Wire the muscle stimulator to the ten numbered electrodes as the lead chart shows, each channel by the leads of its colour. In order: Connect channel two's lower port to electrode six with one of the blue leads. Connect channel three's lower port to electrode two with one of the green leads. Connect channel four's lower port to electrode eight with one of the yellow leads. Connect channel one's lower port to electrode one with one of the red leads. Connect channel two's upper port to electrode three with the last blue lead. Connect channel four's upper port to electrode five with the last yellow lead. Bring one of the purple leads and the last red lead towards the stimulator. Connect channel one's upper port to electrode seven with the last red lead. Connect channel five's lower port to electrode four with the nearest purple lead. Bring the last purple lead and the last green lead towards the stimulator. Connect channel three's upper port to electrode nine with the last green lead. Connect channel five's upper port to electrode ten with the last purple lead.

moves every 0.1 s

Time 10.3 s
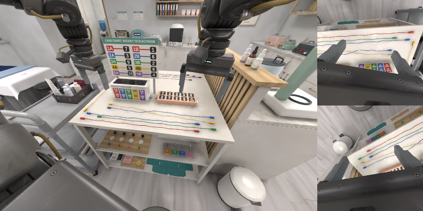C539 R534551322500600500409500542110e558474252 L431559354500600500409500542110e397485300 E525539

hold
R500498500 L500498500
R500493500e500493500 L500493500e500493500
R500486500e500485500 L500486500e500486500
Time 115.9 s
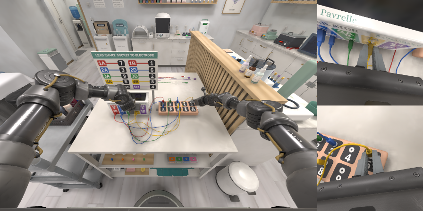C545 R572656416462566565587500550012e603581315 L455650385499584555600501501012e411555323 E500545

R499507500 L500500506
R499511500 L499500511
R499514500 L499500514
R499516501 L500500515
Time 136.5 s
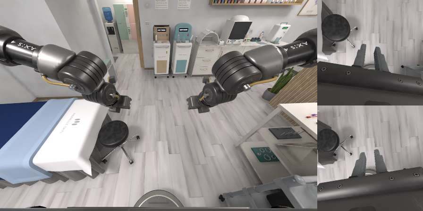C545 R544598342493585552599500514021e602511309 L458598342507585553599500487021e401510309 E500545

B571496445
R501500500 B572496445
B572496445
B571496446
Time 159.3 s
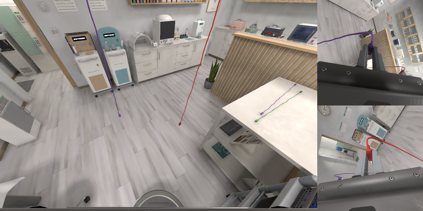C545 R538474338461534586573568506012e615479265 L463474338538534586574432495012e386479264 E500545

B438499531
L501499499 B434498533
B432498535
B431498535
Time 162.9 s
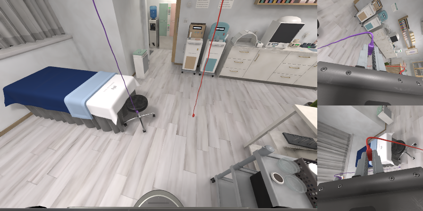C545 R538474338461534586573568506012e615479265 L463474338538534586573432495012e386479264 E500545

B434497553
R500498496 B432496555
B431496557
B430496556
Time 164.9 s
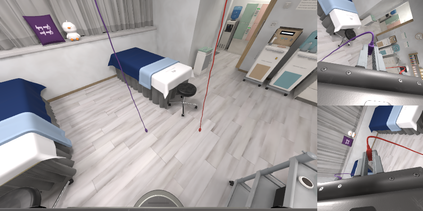C545 R538474338461534586573568506012e615480265 L463474338538534586574432495012e386479264 E500545

hold
hold
hold
hold
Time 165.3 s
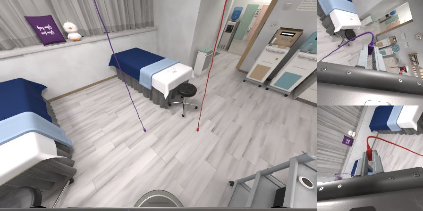C545 R538473338461534586573568506012e616480266 L463473338538534586573432495012e386479265 E500545

hold
hold
hold
B496500503
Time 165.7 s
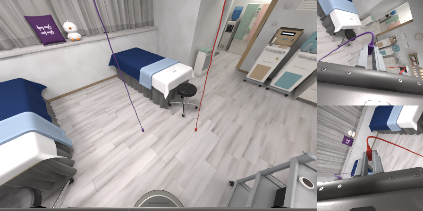C545 R538473338461534586573568506012e616480265 L463473338538534586573432495012e386479264 E500545

B491500507
B486500510
B482500514
B477500518
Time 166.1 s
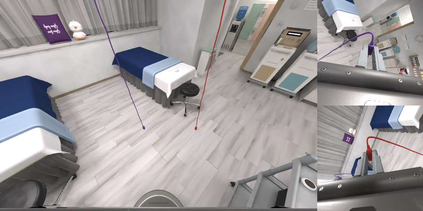C545 R538474338461534586573568506012e615480265 L463474338538534586574432495012e386479264 E500545

B472500521
L499499498 B467499525
B463499529
R499499497 B459499532
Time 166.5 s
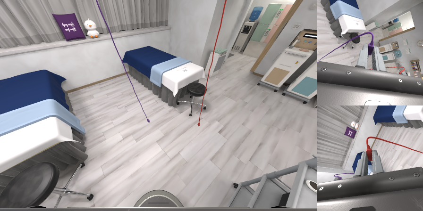C545 R538474338461534586573568506012e616480265 L463473338538534586573432495012e386479264 E500545

R499499498 B454499536
B451498540
B448498543
B444498544
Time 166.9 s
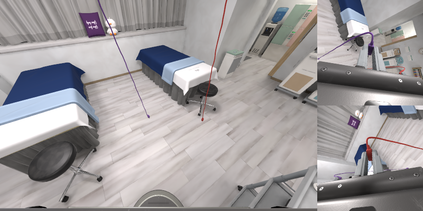C545 R538473338461534586573568506012e616480265 L463473338538534586573432495012e386479264 E500545

B441498547
L501499498 B438497551
B435497553
B433497554
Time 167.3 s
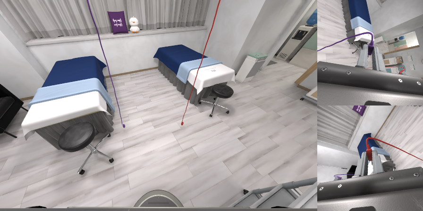C545 R538474338461534586573568506012e616479265 L463473338538534586573432495012e386479264 E500545

B431496556
R501500499 L501500499 B428496558
B428496556
B428496558
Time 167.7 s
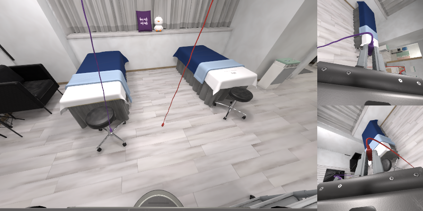C545 R538473338462534586573568506012e616479266 L463473338538534586573432495012e386480265 E500545

B426496560
B426496559
B426496560
B426495560
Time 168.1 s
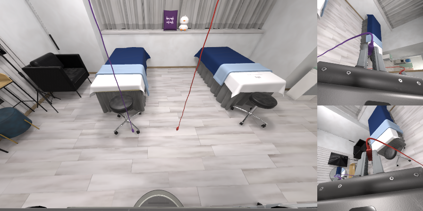C545 R538474338461534586573568506012e616479265 L463474338538534586573432495012e386480264 E500545

B427496558
B427496557
B429496557
B432496556
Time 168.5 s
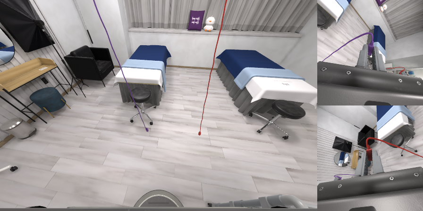C545 R538473338462534586573568506012e616479266 L463473338538534586573432495012e386480265 E500545

L502500501 B432496553
B436496550
B438496549
R502500501 B441497546
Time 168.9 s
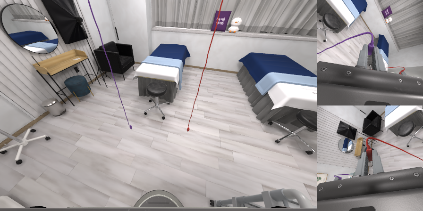C545 R538473338462534586573568506012e616479266 L463473338538534586573432495012e386480265 E500545

B444497542
B448497541
B452497537
B454498533
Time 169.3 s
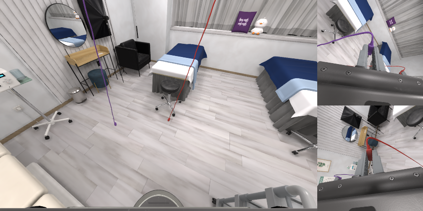C545 R538473338461534586573568506012e615480266 L463473338538534586573432495012e386480265 E500545

B459498528
L502500501 B463499526
B468499522
R502501501 B473499518
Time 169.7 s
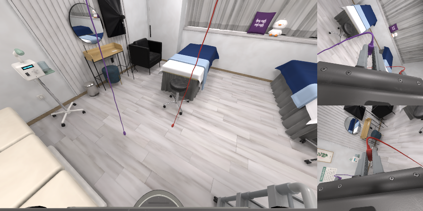C545 R538473338461534586573568506012e616480266 L463473338538534586573432495012e386480265 E500545

B477499515
L501501503 B482500510
R501500502 B487500507
B491500506
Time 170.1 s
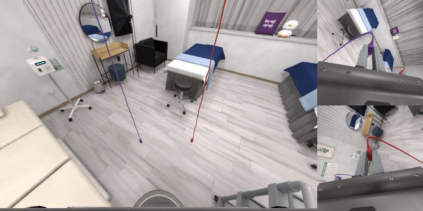C545 R538473338461534586573568506012e616480266 L463473338538534586573432495012e386479265 E500545

hold
B496500500
B490500495
L500500500 B481500487
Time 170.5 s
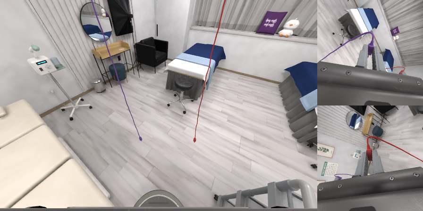C545 R538474338461535586573568506012e616479264 L463474338538535586574432495012e386479263 E500545

B472500479
B464501471
R502497491 L502497492 B457501464
B451502460
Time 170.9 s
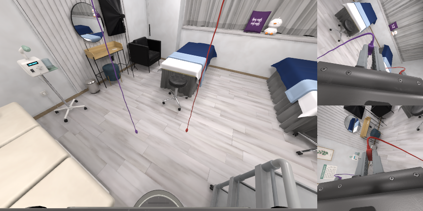C545 R538473338461534586573568506012e616480265 L463473338538534586573432495012e386479265 E500545

R501500500 B445503457
B439503454
B436503454
L499498496 B433504451
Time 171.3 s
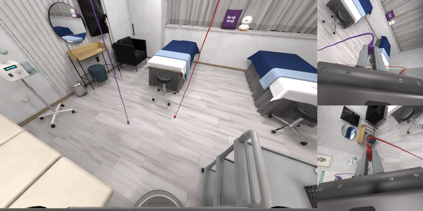C545 R538474338461534586573568506012e615480264 L463474338538535586574432495012e386479264 E500545

B430504449
B428504450
R500500499 B429504451
B432504452
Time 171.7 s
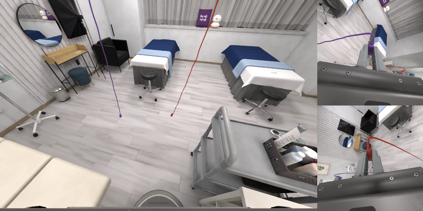C545 R538473338461534586573568506012e615480266 L463473338538534586574433495012e386479265 E500545

B434504455
B437504459
B441503462
B446503466
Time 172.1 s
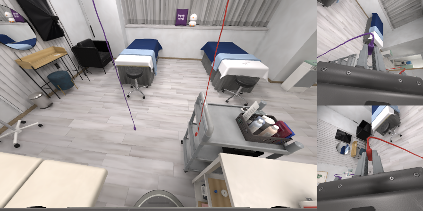C545 R538473338461534586573568506012e616480266 L463473338538534586574432495012e386479265 E500545

B451502468
R499500501 B459502474
R498501504 L498501503 B465502478
B474501484
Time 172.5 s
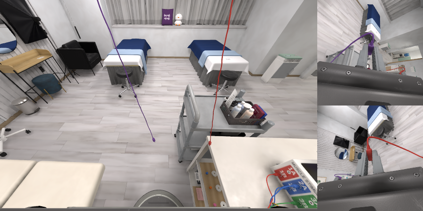C545 R538473338461534586573568506012e616480266 L463473338538534586574432495012e386479266 E500545

B482501491
B491501495
B497501495
R499501504 B501501491
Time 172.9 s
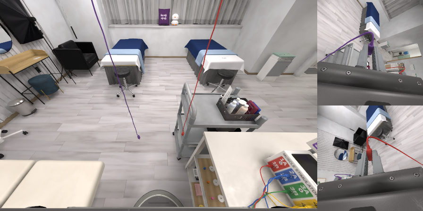C545 R538473338461534586573568506012e616480266 L463473338538534586573432495012e386479265 E500545

B501501484
B500501476
B500501470
R503499496 B500501465
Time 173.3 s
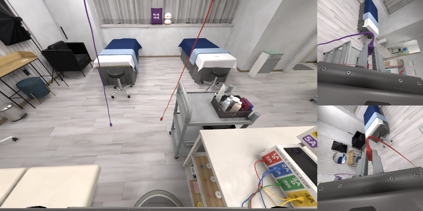C545 R538473338461534586573568506012e616480265 L463474338538534586573432495012e386479264 E500545

B500501459
L501500501 B500501453
B501501447
B501501441
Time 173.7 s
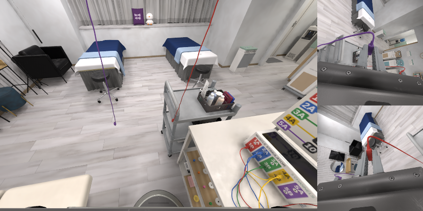C545 R538473338461534586573568506012e616480265 L463473338538534586573432495012e387479265 E500545

B500501436
B500501433
R502499497 B500501429
B501501425
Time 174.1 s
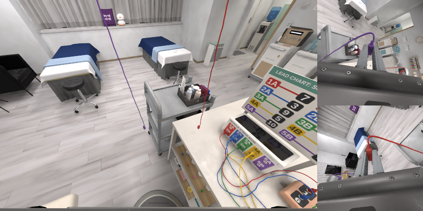C545 R538473338461534586573568506012e616480265 L463473338538534586574432495012e386479265 E500545

L500500500 B501501423
B501501420
B500501417
B501501417
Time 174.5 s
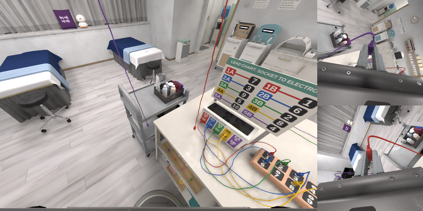C545 R538474338461534586573568506012e616480265 L464474338538534586573432495012e387479264 E500545

B501501417
B501501417
B501501416
B501501419
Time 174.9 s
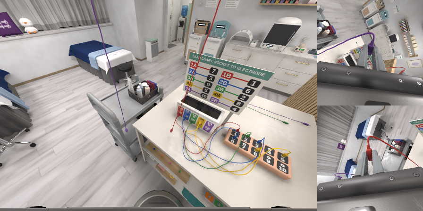C545 R538473338461534586573568506012e616480265 L464473338538534586574432495012e386479265 E500545

B501502420
B501502423
B501502426
B501502430
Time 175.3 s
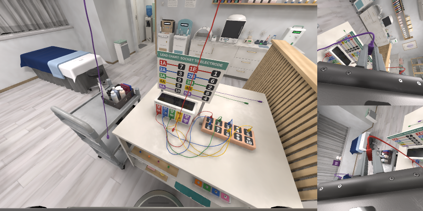C545 R538473338461534586573568506012e616480265 L464473338538534586574432495012e386479265 E500545

B501502434
B502502438
L499500499 B502502444
B502502449
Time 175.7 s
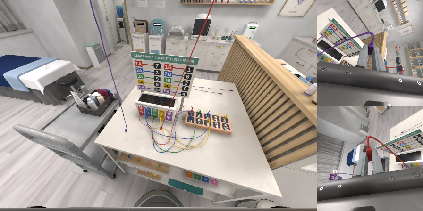C545 R538473338461534586573568506012e616480265 L464473338538534586574432495012e386479265 E500545

R499500500 B501502455
R499500500 L499500499 B501502461
B502502468
B502502475
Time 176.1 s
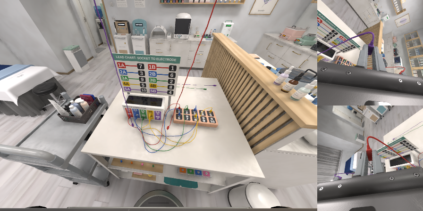C545 R538473338461534586573568506012e616480266 L463473338538534586574432495012e386479265 E500545

R498500501 L498500500 B501502481
B501502488
hold
L499499499
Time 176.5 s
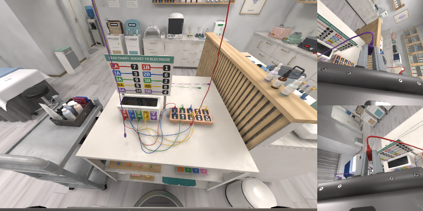C545 R538474338461534586573568506012e616480265 L463473338538534586574432495012e386479265 E500545

hold
hold
L500500500
hold
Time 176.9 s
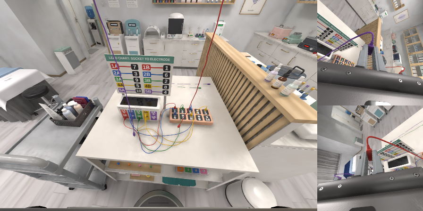C545 R538473338461534586573568506012e616480265 L463473338538534586573432495012e386479265 E500545

hold
B500500500
hold
hold
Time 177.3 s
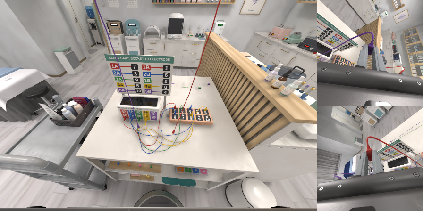C545 R538473338461534586573568506012e616480265 L463473338538534586573432495012e386479265 E500545

hold
hold
hold
hold
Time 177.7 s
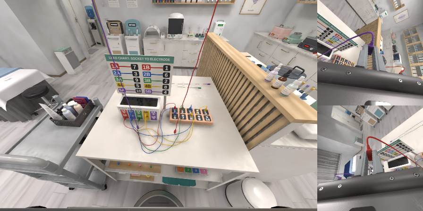C545 R538473338461534586573568506012e616480265 L463473338538534586573432495012e386479265 E500545

hold
hold
hold
hold
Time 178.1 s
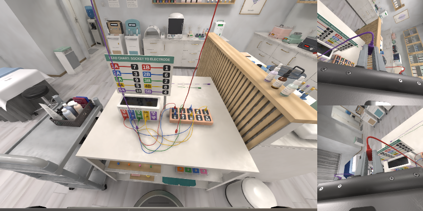C545 R538473338461534586573568506012e616480265 L463473338538534586573432495012e386479265 E500545

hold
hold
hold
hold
